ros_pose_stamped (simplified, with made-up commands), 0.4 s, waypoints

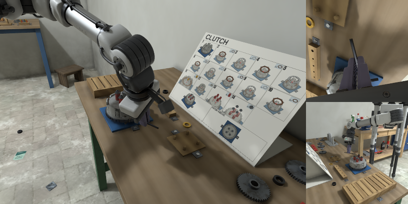R 579 -315 74, 36 0 -93, -91 21 -35, 5. Base. Camera 171 -459 392, 83 25 -51, 31 -95 5
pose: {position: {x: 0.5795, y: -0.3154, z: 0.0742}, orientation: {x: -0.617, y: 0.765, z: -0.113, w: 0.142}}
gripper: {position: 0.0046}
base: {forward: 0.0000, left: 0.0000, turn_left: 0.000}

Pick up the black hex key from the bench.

pose: {position: {x: 0.6193, y: -0.3030, z: 0.1150}, orientation: {x: -0.619, y: 0.676, z: -0.251, w: 0.313}}
gripper: {position: 0.0000}
base: {forward: 0.0003, left: 0.0000, turn_left: 0.000}
